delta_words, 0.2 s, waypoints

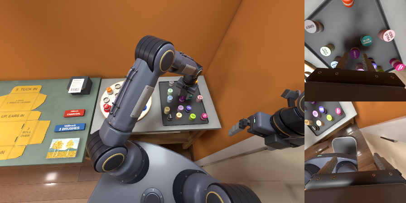R 320 416 113, 0 100 0, 93 0 -38, 110. L 196 662 455, 0 100 0, 82 0 -58, 44. Base. Head 22 58. Camera 729, 0 85 53, 100 0 0

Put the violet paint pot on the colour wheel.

R right 0 tipaway 0 L down 19 B500500500 E500500
